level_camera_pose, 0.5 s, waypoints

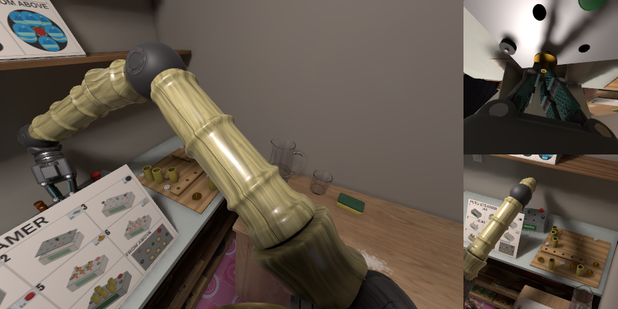R -505 431 348, 36 80 -48, 80 0 60, 11. Base. Camera 572, 0 56 83, 100 0 0
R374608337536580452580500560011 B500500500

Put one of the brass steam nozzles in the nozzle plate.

R374610337534582454580501560000
